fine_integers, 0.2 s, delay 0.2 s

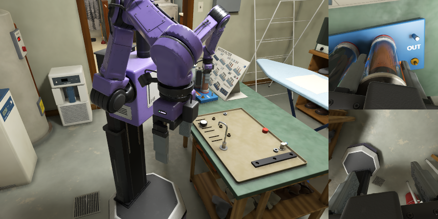R 419 -384 416, 0 0 -100, 0 -100 0, 94. L 97 628 131, 0 0 -100, 54 -84 0, 58. Base. Camera 606 -720 736, -46 72 -51, 85 53 -1
41876,-38365,41586,-31414,-4,9,9400,9721,62754,13062,-30126,-8839,-28,5841,0,0,0

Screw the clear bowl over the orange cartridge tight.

41878,-38368,41597,-31417,-8,3,9400,9729,62763,13037,-30394,7868,-5,5504,24,-1,-1
